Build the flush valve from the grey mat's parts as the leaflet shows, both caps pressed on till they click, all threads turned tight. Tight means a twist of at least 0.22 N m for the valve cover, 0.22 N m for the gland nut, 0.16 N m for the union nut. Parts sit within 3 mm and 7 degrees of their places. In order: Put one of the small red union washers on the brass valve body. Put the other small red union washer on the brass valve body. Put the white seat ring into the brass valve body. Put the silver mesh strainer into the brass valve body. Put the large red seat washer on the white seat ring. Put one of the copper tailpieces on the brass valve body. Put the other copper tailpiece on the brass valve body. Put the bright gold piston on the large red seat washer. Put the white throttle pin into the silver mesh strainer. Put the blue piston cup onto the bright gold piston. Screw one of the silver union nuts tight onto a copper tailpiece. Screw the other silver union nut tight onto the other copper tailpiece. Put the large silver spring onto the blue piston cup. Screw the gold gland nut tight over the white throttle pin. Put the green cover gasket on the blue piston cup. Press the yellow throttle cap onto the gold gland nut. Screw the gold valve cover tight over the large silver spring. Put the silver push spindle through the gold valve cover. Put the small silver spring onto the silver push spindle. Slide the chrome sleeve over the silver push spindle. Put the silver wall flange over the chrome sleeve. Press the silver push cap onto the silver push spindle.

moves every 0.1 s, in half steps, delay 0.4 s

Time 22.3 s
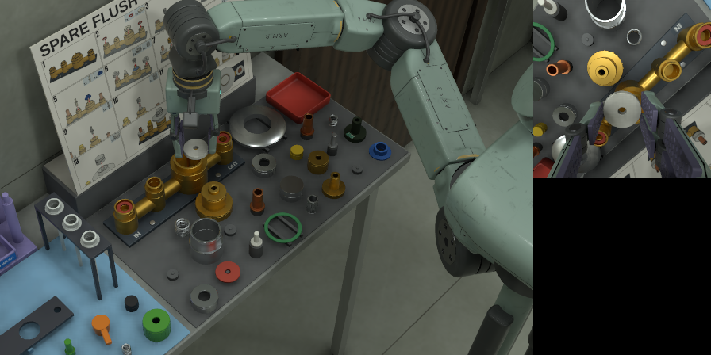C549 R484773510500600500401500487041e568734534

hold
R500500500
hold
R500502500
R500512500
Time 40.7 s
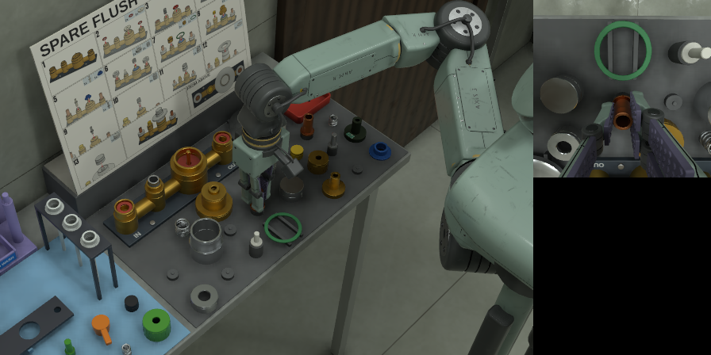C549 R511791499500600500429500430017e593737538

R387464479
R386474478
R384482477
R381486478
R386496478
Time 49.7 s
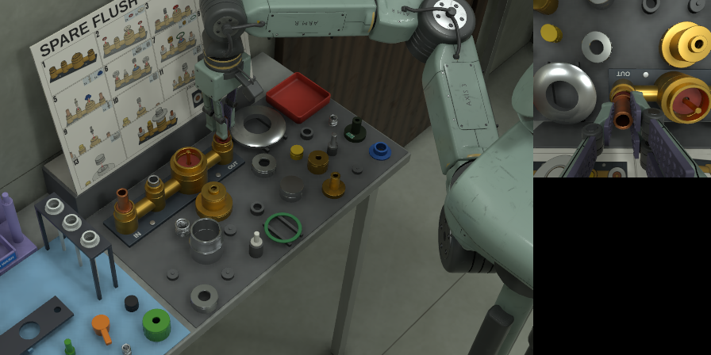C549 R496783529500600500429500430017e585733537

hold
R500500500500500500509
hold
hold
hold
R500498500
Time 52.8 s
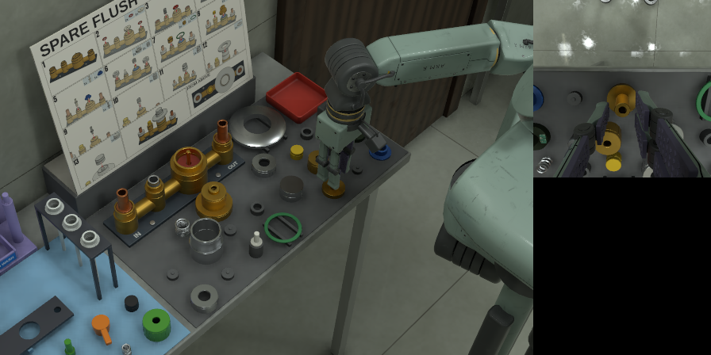C549 R547795511500600500429500430029e635741529

hold
R493482501
R481462502500500500497
R452444503
R422434503
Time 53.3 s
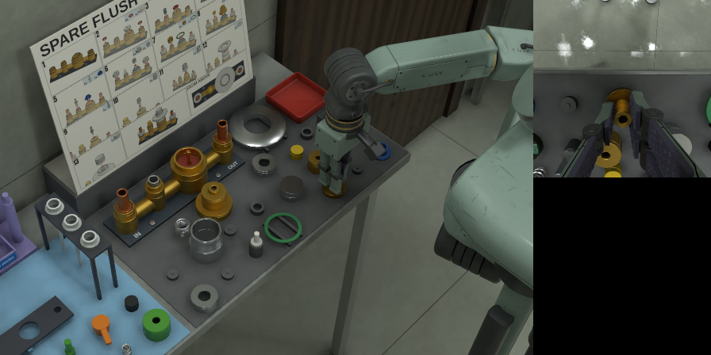C549 R547798511500600500429500430016e635742529

R397434504
R385440505e384450518
R381448505
R378450506
R378458506
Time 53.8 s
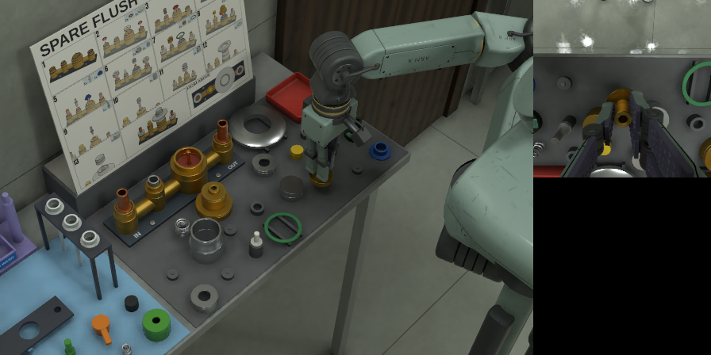C549 R532785512500600500429500430016e619734533

R377464505
R376472507
R385482507
R411494504
R437504504
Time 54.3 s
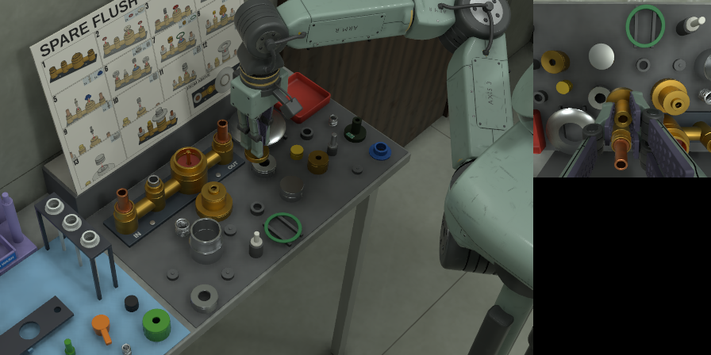C549 R505774513501600499429500430016e588725534

R470508505
hold
hold
R500500500
R500502500
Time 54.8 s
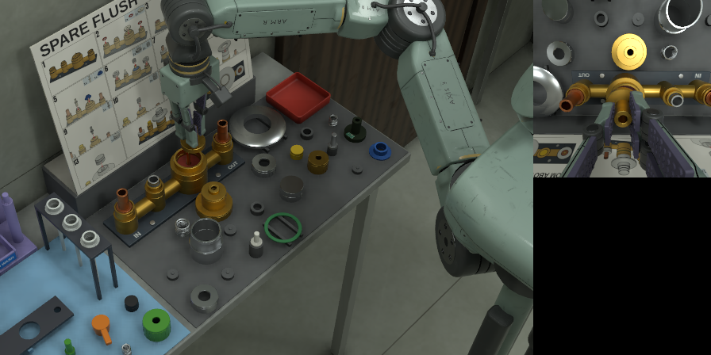C549 R481771514501600500429500430016e568726530

R500512500
R502524501
R501526503
R502522501
R500524500
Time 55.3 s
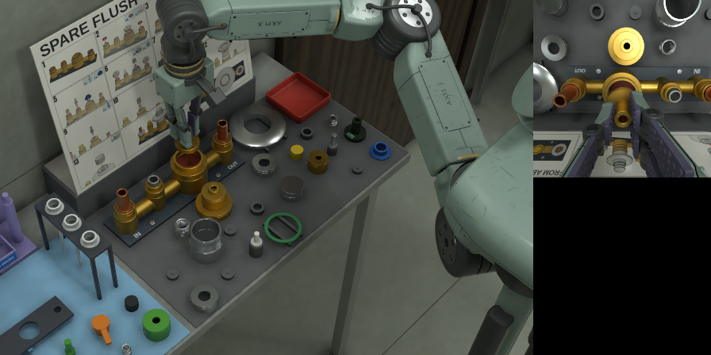C549 R481772514500600500429500430016e569726531

R500530500
R500532500
R500528500
R501516498
hold
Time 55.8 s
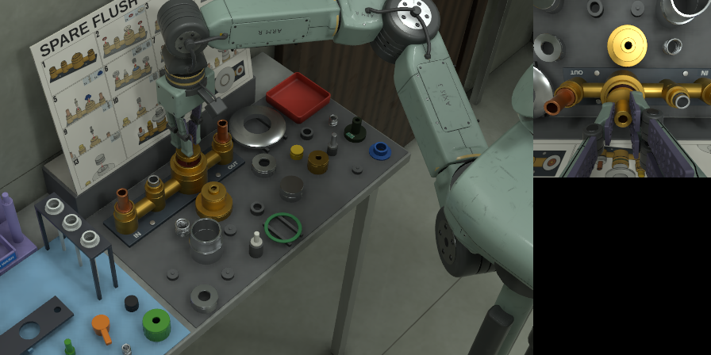C549 R481780515500600500429500430016e569729532

R500498500
hold
R500500500500500500509
R500500500
hold
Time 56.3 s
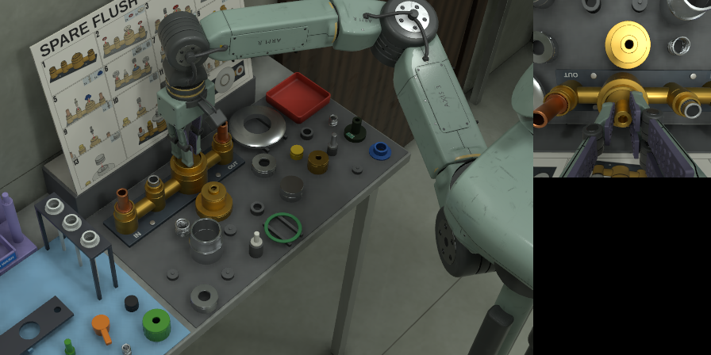C549 R481784515500600500429500430016e569731533

hold
R500498500
R500482500
R504464493500500500506
R522452469e518466491
R545456442
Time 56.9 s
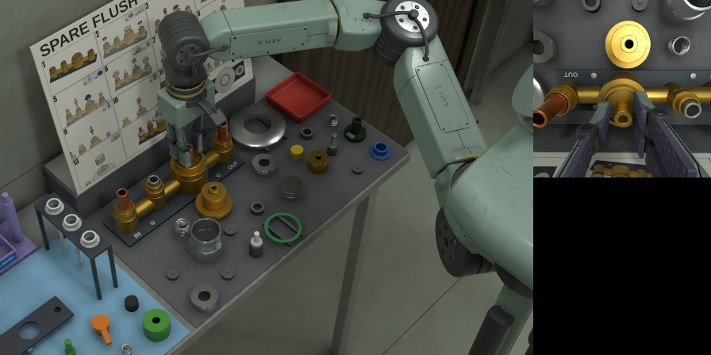C549 R481783515500600500429500430025e569731533

R563476420e537482503
R571504408e533514514
R572526406e528522516
R573538405
R570542410
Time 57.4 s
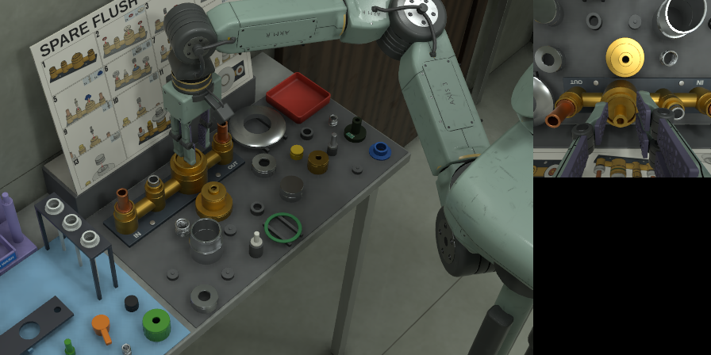C549 R487774507500600500429500430031e574725532

R565548416
R548542439
R531534460
R514518480
hold
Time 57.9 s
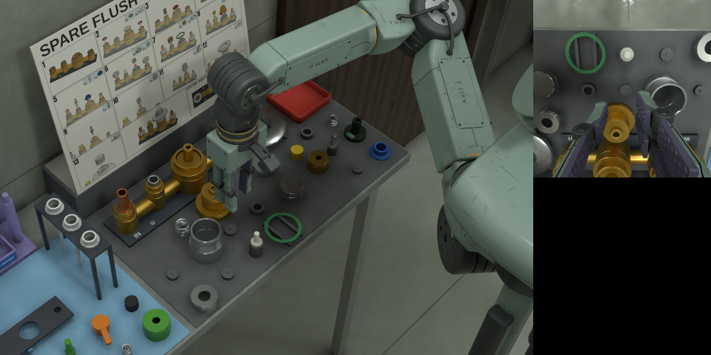C549 R505782483500600501429500430031e580728534

hold
R500500500
R500504500
R500516500
R500530500
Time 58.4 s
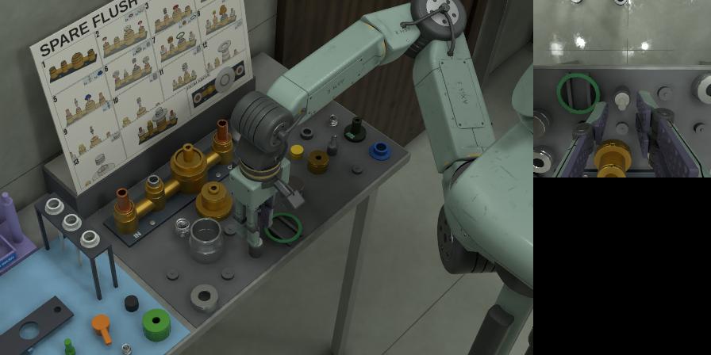C549 R511787476500600500429500430031e580729534

R500536500
R500534500500500500485
R500520500
R500508500
hold
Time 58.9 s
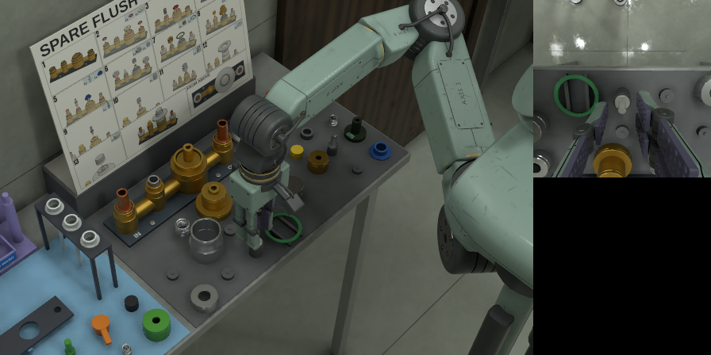C549 R511792476500600500429500430031e579731535

hold
R500500500
hold
hold
hold
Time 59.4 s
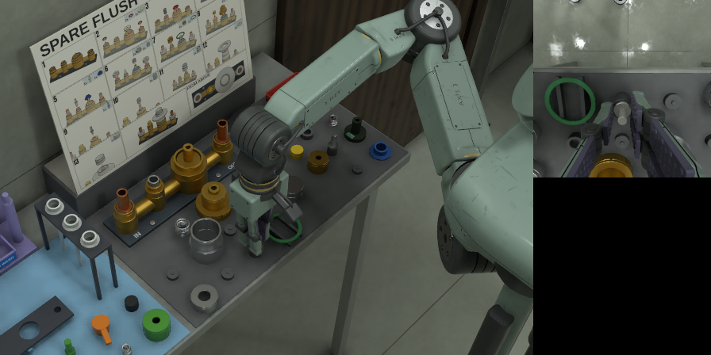C549 R511795476500600500429500430018e579732535

R500484500
R500466500
R500450500
R496444503
R474440516
R446440531
R418446544
R401454553
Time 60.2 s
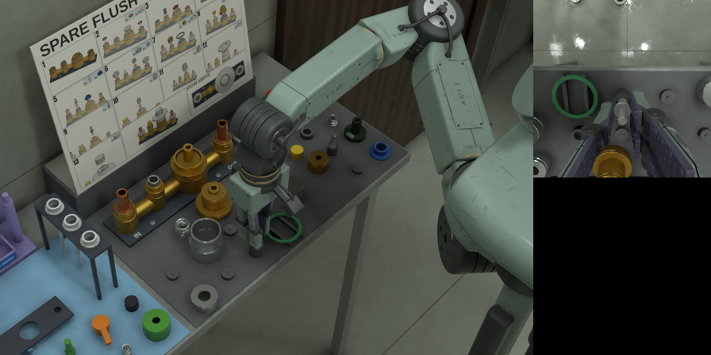C549 R511788476500600500429500430018e580729534

R394464559e437490477
R392472560
R392480560
R394490559
R419504544
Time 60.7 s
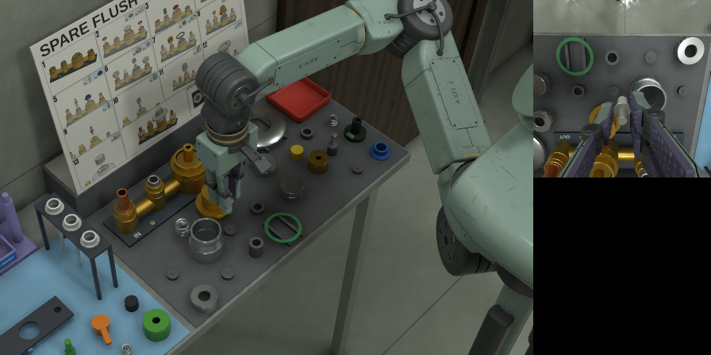C549 R490773488501600499429500430018e568726530

R447512529
R475510514
R491506504
hold
hold
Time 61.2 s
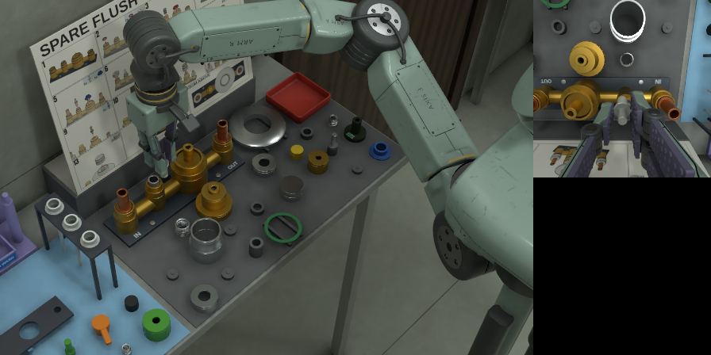C549 R468771500501600499429500430018e552728524

R499514502
R499526502
R499530502
R500522500
hold
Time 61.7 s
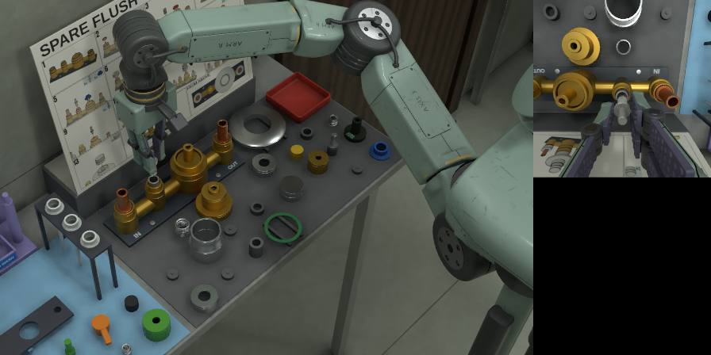C549 R467772500500600500429500430018e552728524

hold
R500500500
hold
R500502500
R500514500
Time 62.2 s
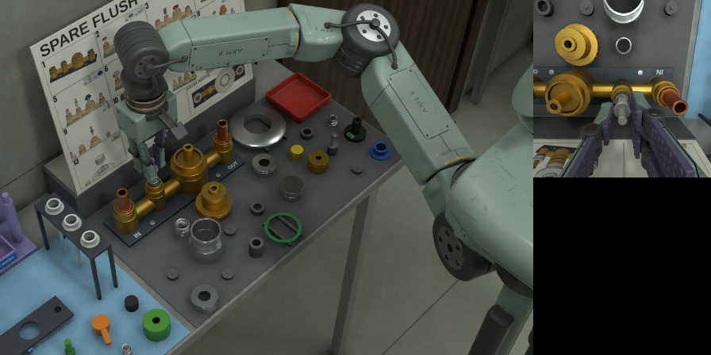C549 R466777501500600500429500430018e552730525

R500526500
R500530500
R501524498
R501514498
R500506500
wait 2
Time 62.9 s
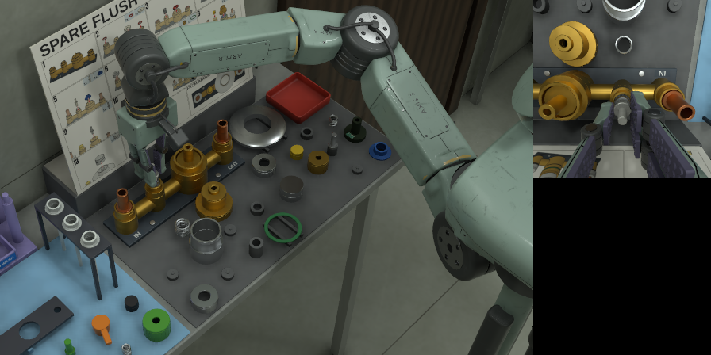C549 R466782501500600500429500430018e552733526

R500500500500500500509
hold
hold
hold
hold
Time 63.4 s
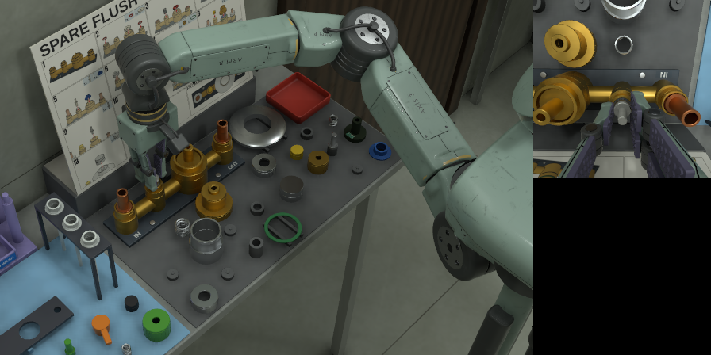C549 R467783501500600500429500430020e552733527

hold
R500490500
R500472500
R515452505500500500511
R545438514
R579442526
R602466533
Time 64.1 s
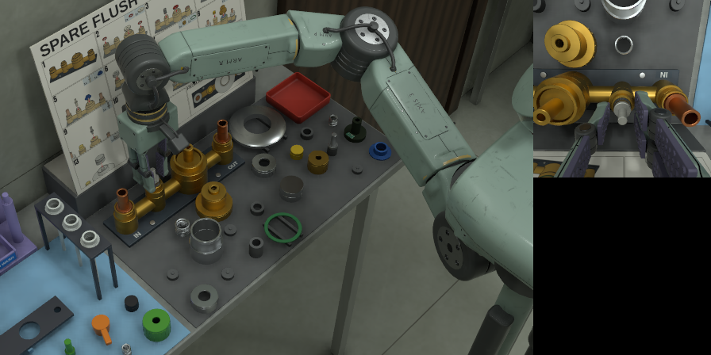C549 R467782501500600500429500430027e552732526

R614490540
R621504541
R622512542e626508525
R620518538
R620524538
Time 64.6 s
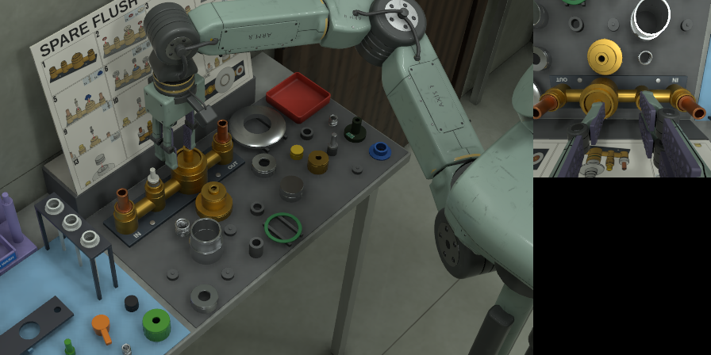C549 R486770507500600500429500430038e571727532

R621526541
R617528539
R617532539
R617534539e628516468
R617538539e632502452
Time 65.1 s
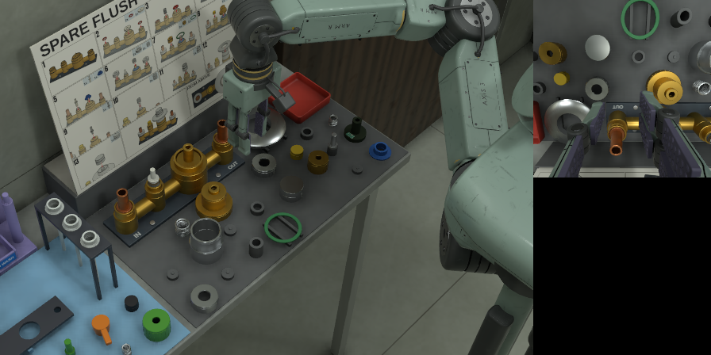C549 R514774516499600500429500430038e603732536

R613538537
R612542536
R609548537
R602550533
R583550526
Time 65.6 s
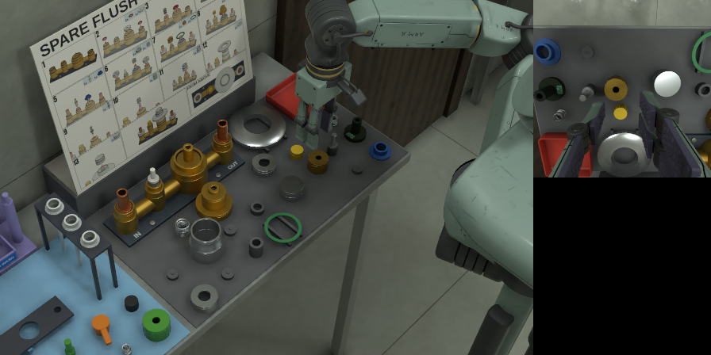C549 R546784527500600500429500430038e635738528

R555544516
R529532510
hold
hold
R500500500
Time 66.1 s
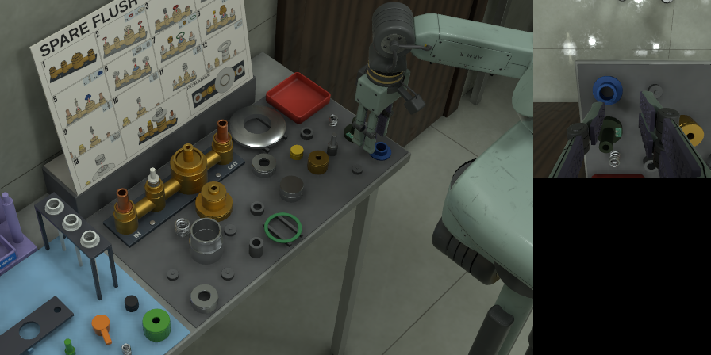C549 R569796534500600500429500430038e656751515

hold
R500504500
R499512502
R499516502
R500518500
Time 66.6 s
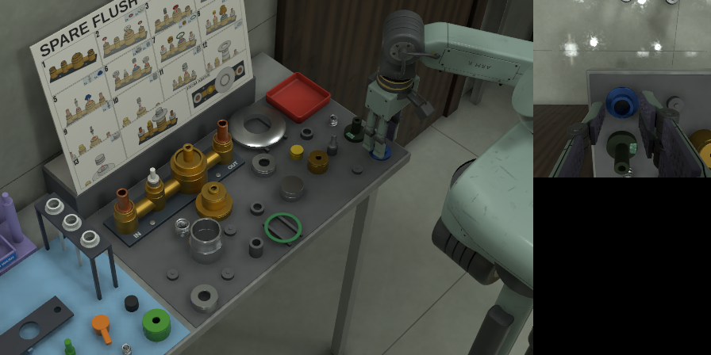C549 R570798535500600500429500430038e657752515

R500512500500500500485
R500508500
hold
hold
hold
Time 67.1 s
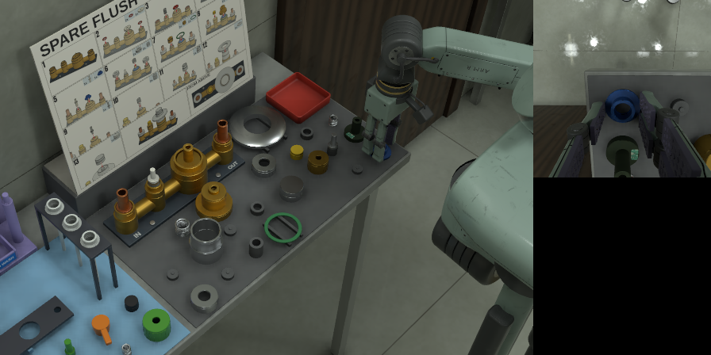C549 R570801535500600500429500430035e657754515

hold
R500500500500500500497
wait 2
R496480498
R488460496
R460440491
R429430485
R401432479e414436555
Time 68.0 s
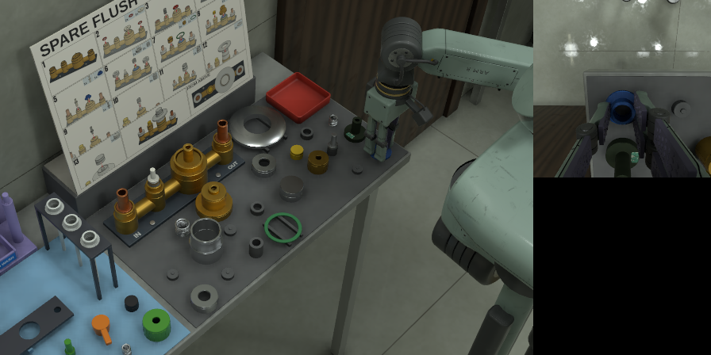C549 R570801535500600500429500430025e657753515

R387442475
R381452474
R378458472
R381464474
R379468473
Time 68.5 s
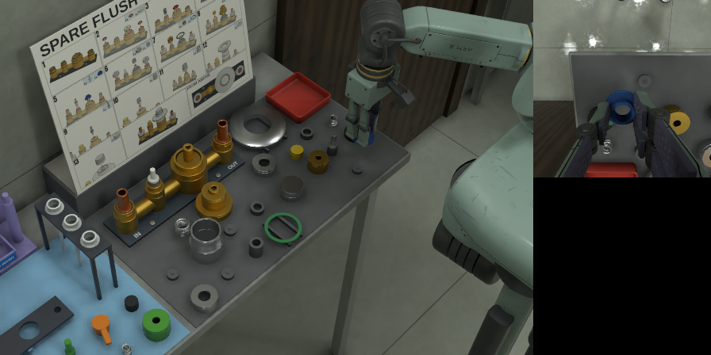C549 R555786531501600500429500430025e640740526

R378472472
R376474471501500503500
R373478472e377472501
R377482474e379476491
R377488474
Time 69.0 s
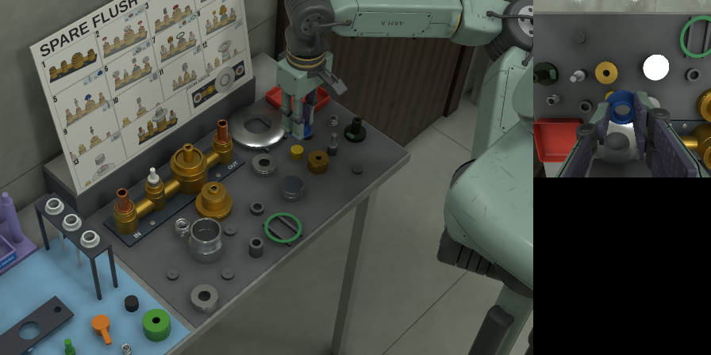C549 R524776524501600500429501430025e608730534

R384496473
R407504480
R441510488
R470510496
hold
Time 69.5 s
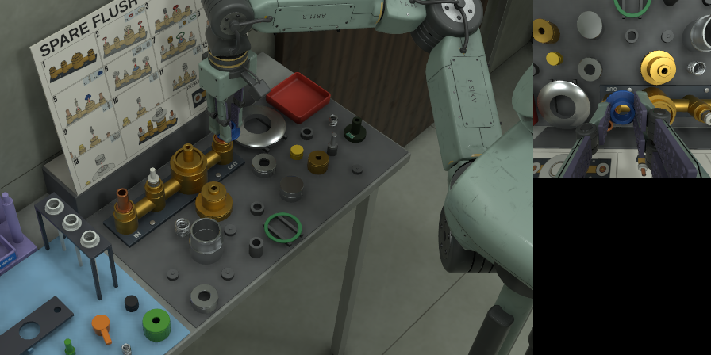C549 R492771517501600500429500430025e576725532

hold
hold
hold
hold
R501512503
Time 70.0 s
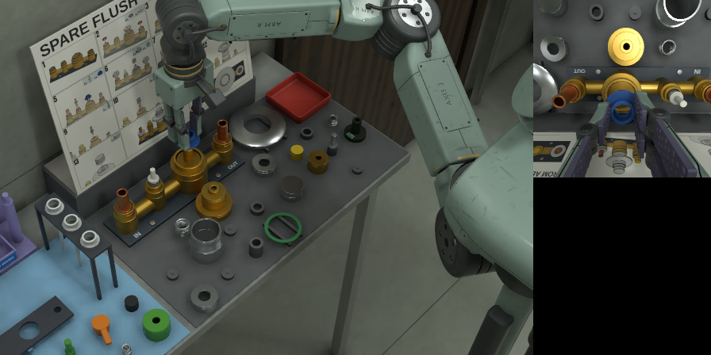C549 R481772514500600500429500430025e568726530

R501524503
R501528503
R500524500
R501528498
R500534500
R499536502
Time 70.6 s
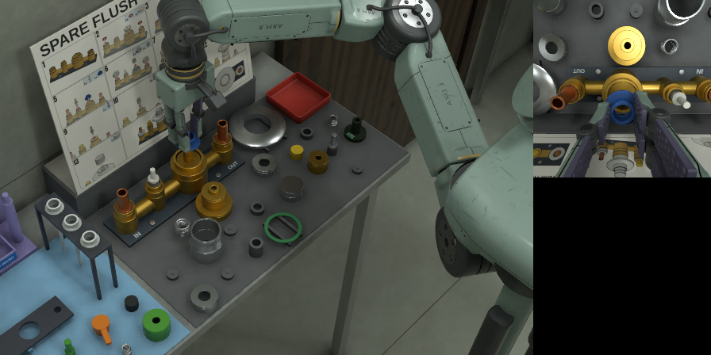C549 R481776515500600500429500430025e569727531

R500530500
R498518499
R500506500
hold
hold
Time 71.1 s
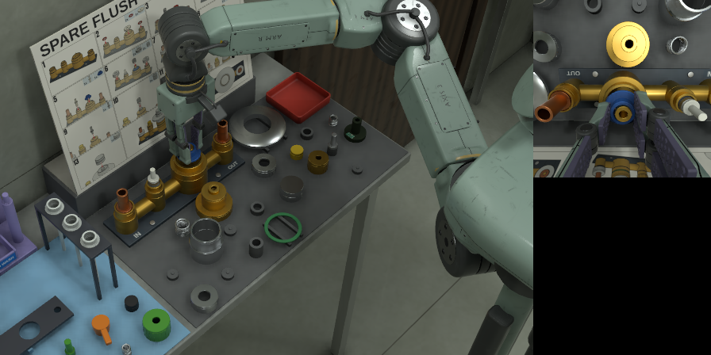C549 R481783515500600500429500430025e569731533

R500500500500500500509
hold
hold
hold
R500490500
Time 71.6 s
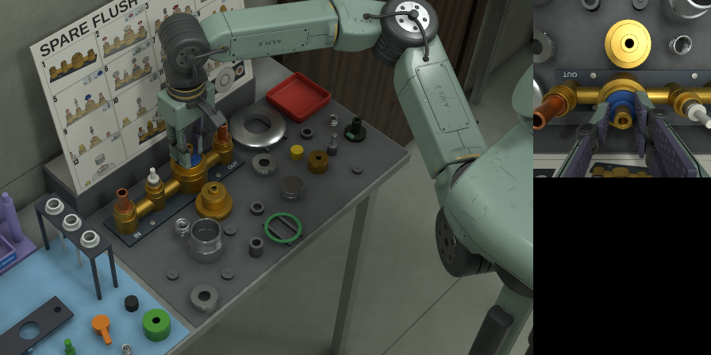C549 R481784515500600500429500430027e569731533

R500474500
R501454485500500500521
R505442455
R509450424
R513474399e484482487
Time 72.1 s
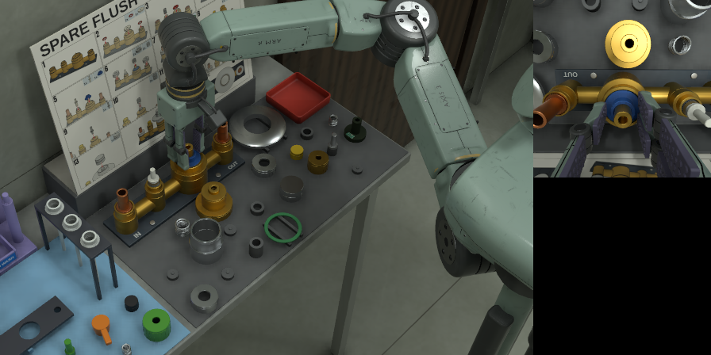C549 R481782515500600500429500430035e569731532

R516498385e474504494
R515514382e468510493
R516524385
R514534384
R515540386e449518486
